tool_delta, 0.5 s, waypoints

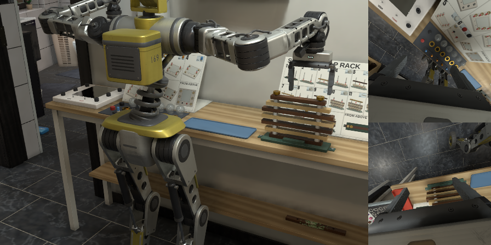R 386 400 1294, 0 100 0, -87 0 49, 110. L -318 356 1921, 0 100 0, 100 0 -2, 110. Base. Camera 670, -1 36 93, 100 4 0

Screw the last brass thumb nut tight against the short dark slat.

done
